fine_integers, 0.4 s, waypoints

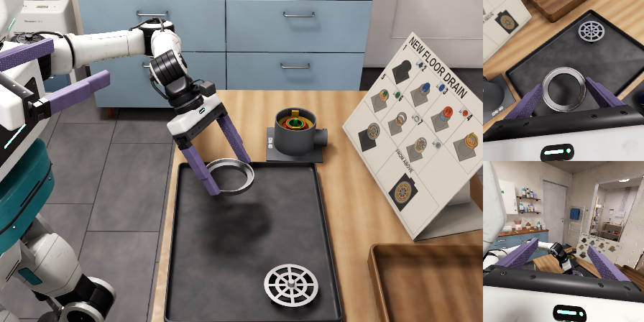R 318 -38 443, 44 90 -7, 89 -44 -7, 128. L 531 144 99, 53 -18 -83, -33 -95 0, 111. Camera 770 -817 939, -17 76 -63, 98 22 1
31751,-3846,44346,-16166,-9287,-14401,12800,53069,14391,9906,28738,-4816,8795,11085

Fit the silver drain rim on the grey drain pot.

31729,-3799,44343,-16169,-9296,-14395,12800,56695,22845,12660,29723,-1448,9157,10082
